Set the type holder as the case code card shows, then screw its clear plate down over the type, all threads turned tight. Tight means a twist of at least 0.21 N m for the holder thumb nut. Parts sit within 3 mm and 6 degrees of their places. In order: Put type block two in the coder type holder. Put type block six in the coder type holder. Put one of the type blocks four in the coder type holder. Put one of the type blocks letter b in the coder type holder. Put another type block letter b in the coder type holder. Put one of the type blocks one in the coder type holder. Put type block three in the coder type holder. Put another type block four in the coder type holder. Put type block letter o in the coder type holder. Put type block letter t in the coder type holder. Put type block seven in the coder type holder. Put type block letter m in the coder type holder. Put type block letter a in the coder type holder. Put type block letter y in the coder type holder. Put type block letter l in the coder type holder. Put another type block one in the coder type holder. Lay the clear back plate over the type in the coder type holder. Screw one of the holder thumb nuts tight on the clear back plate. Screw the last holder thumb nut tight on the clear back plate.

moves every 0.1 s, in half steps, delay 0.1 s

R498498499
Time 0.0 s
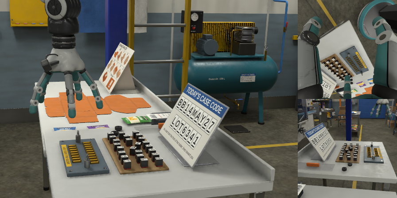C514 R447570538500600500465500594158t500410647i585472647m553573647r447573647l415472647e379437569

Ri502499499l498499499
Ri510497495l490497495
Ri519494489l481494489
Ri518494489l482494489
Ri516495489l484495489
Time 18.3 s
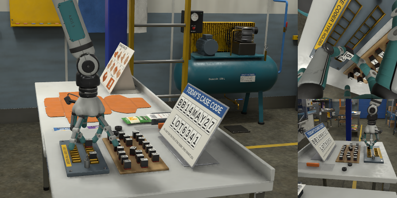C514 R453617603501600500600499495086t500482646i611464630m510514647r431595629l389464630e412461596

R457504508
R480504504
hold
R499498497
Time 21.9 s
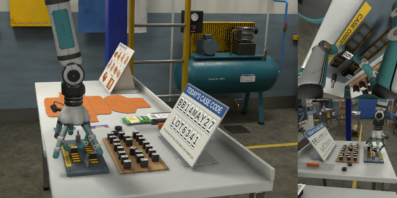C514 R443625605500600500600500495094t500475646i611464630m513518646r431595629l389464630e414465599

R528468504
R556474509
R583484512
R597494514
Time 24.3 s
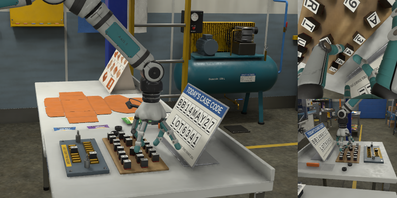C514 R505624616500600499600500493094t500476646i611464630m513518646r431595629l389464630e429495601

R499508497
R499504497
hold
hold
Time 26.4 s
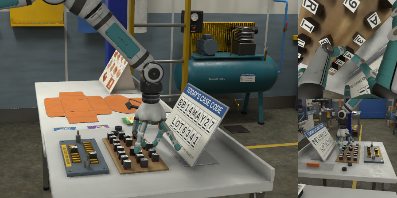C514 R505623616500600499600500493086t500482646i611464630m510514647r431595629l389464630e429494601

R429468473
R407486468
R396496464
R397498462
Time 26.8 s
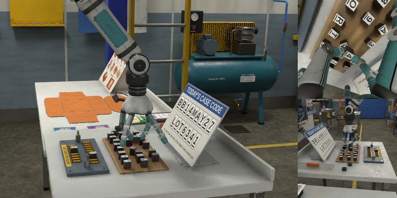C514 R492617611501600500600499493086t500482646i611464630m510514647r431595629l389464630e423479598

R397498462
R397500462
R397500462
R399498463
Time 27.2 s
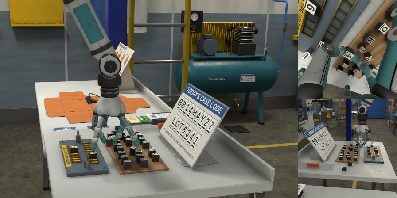C514 R469617603501600500600499493086t500482646i611464630m510514647r431595629l389464630e417467595

R408498466
R423500473500498500500
R443504480
R463504485
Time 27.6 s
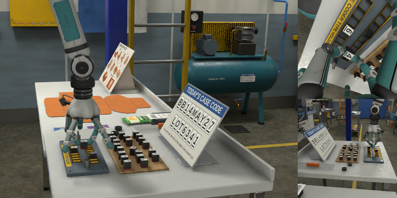C514 R450617596501600500600499494086t500482646i611464630m510514647r431595629l389464630e412460592

R482502492499500502500
hold
hold
R499510497
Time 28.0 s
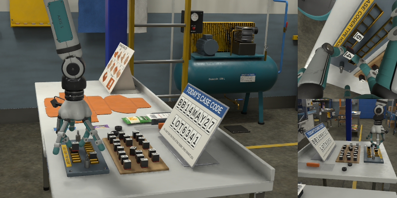C514 R445618595500600500600500494086t500482646i611464630m510514647r431595629l389464630e411459591

R499522497
R501524498
R501518498
R499514497
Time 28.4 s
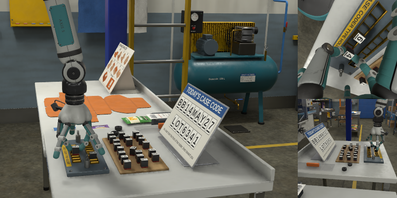C514 R445622595500600500600500494086t500482646i611464630m510514647r431595629l389464630e414462591

R498512499
R498508499
R498506499
R499504497
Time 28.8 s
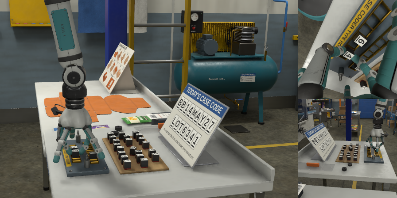C514 R445625595500600500600500494086t500482646i611464630m510514647r431595629l389464630e415464591

hold
R498500499
hold
hold
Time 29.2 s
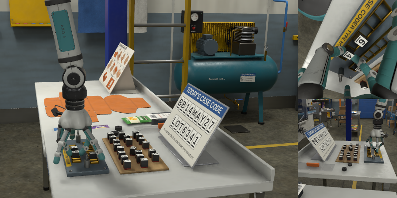C514 R445625594500600500600500494086t500482646i611464630m510514647r431595629l389464630e416465591

hold
Rt500493500m504506500
Rt500489500
Rt500487500m504506500
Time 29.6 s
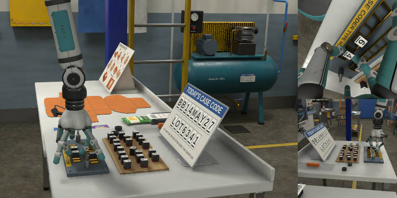C514 R445625594500600500600500494090t500478646i611464630m511515646r431595629l389464630e416465591

Rt500497500
Rt500503500m501500500
Rt500506501m500499501
hold
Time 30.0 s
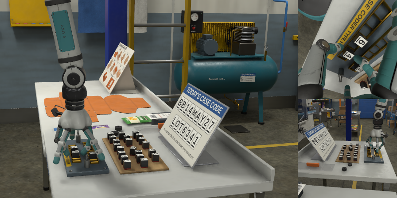C514 R445625595500600500600500494096t500473646i611464630m514519646r431595629l389464630e416465591

Rm499499500
hold
hold
R499484497
R503468499500496500500
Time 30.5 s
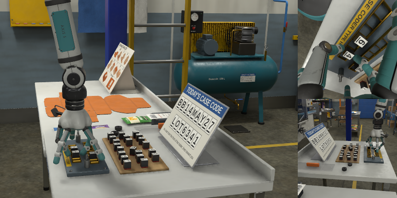C514 R445625594500600500600500494094t500476647i611464630m513518647r431595629l389464630e416465591

R523460508500486500500
R545462516500472500500
R572474525500458500500
R589490531500446500500
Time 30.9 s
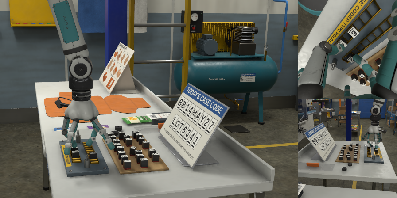C514 R452617597500600500600500509094t500476647i611464630m513518647r431595629l389464630e412461592

R598498534500442500500
R598498534500440500500
R599498532500440500500
R597498532501442498500
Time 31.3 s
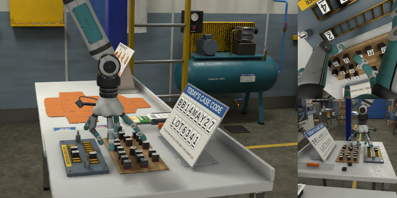C514 R474617604499600500586501551094t500476647i611464630m513518647r431595629l389464630e417468595

R585500529501448498500
R570504524501458498500
R545512516501472498500
R523516508500484500500
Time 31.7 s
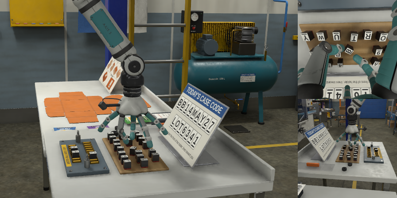C514 R491618610500600500563500578094t500476647i611464630m513518647r431595629l389464630e423478598

R508510503
R501502498
hold
hold
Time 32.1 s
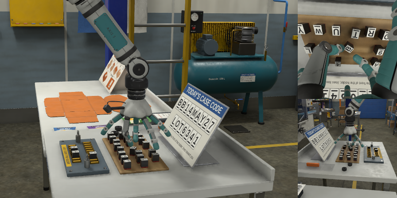C514 R493620611499600500559500580094t500476647i611464630m513518647r431595629l389464630e425482598

R498512499
R497524501
R497526501
R498518499501502498500
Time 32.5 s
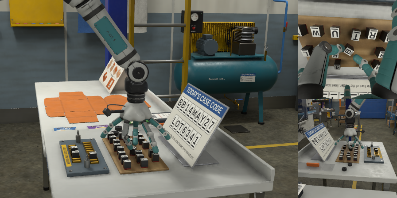C514 R493624611499600500560500580094t500476647i611464630m513518647r431595629l389464630e426485599

R496514499
R496508499
hold
hold
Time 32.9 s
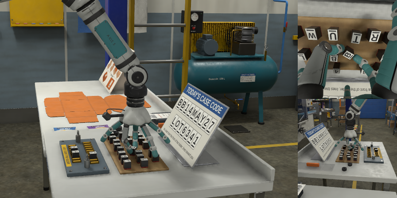C514 R493627611500600500560500580094t500476647i611464630m513518647r431595629l389464630e427487599

hold
Rt500506500m496495500
hold
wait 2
Rt500502499m498496499
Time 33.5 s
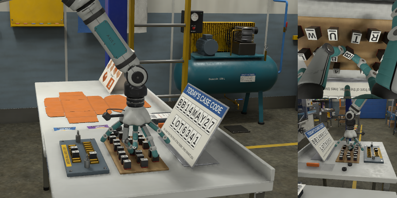C514 R493627611500600500560500580088t500481647i611464630m510515647r431595629l389464630e427487599

Rt500503498m498494498
Rt500504497m497493497
Rt500505497m497492496
hold
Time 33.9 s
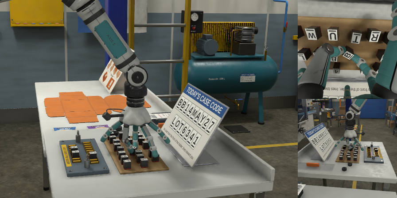C514 R493627611500600500560500580086t500481646i611464630m510514647r431595629l389464630e427487599

Rt500506498m497492495
hold
hold
R499480497
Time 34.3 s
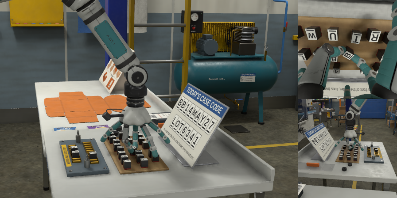C514 R493627611500600500560500580086t500481647i611464630m510514647r431595629l389464630e427487599

R496462499500496500500
R485454506500480500500
R470458513500460500500
R455472520500438500500
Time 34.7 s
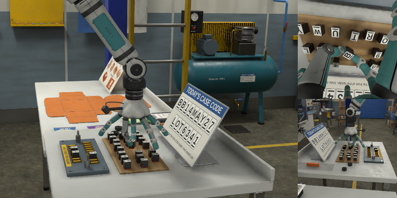C514 R491620612500600500552500586086t500482647i611464630m510514647r431595629l389464630e424482599

R443488525500420500500
R436498525499412502500
R436498526499412502500
R438498527500414500500
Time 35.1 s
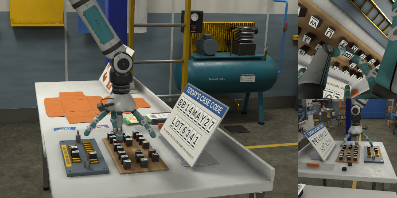C514 R479617618500600500495500600086t500482647i611464630m510514647r431595629l389464630e420474602

R438498527502412501500
R438498525502412501500
R436500525500412500500
R436498525500412500500
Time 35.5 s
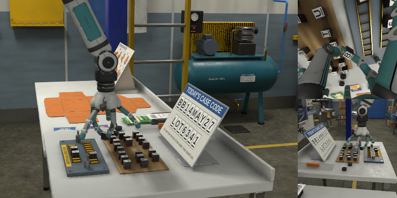C514 R466617624500600500435500576086t500482647i611464630m510514647r431595629l389464630e415468606

R438498525500414500500
R445498523500424500500
R453500520499434502500
R466502514500452500500
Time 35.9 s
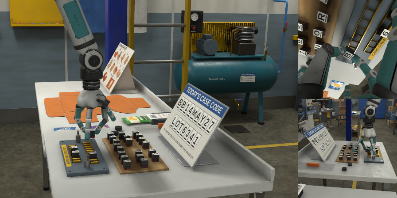C514 R453617629500600500403500526086t500482647i611464630m510514647r431595629l389464630e410464611

R477506507502470501500
R489504502502484501500
hold
hold
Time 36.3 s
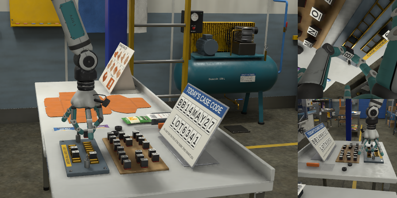C514 R449618631500600500400500505086t500482647i611464630m510514647r431595629l389464630e409464613

R498508493
R499518491
R500520494
R501518498
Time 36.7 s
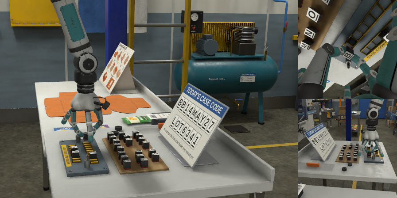C514 R449621630500600500400500506086t500482647i611464630m510514647r431595629l389464630e410465613

R499514497
R499510497
R499506497
R499506497
